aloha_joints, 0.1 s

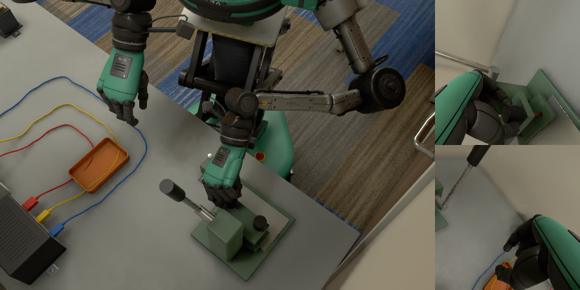R joints 109 31 -77 111 -112 96 -104, 489 -24 282, 0 0 -100, 100 0 0, 13, tips 15 27 124, 15 66 125, 6 43 75, -10 40 67, -21 39 60. L joints 49 46 -48 122 20 -84 22, 534 181 105, 26 39 -88, -91 40 -8, 15, tips 13 -25 124, 16 -66 126, 7 -45 63, -10 -41 56, -22 -41 51. Torso joints 224. Base. Camera 853 309 958, -45 -20 -87, -35 94 -4
[0.856, 0.810, -0.831, 2.136, 0.347, -1.463, 0.389, 0.15, 0.013, -0.025, 0.124, 0.016, -0.066, 0.126, 0.007, -0.045, 0.063, -0.010, -0.041, 0.056, -0.022, -0.041, 0.051, 1.895, 0.547, -1.345, 1.932, -1.956, 1.680, -1.823, 0.13, 0.015, 0.027, 0.124, 0.015, 0.066, 0.125, 0.006, 0.043, 0.075, -0.010, 0.040, 0.067, -0.021, 0.039, 0.060, 0.224, 0.000, 0.000, 0.000]

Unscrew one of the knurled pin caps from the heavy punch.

[0.813, 1.020, -0.770, 2.145, 0.721, -1.050, -0.025, 0.17, 0.014, -0.024, 0.123, 0.015, -0.068, 0.125, 0.007, -0.045, 0.063, -0.010, -0.041, 0.056, -0.021, -0.041, 0.051, 1.895, 0.546, -1.346, 1.931, -1.956, 1.679, -1.825, 0.13, 0.015, 0.027, 0.124, 0.015, 0.066, 0.125, 0.006, 0.043, 0.075, -0.010, 0.040, 0.067, -0.021, 0.039, 0.060, 0.224, 0.000, 0.000, 0.000]
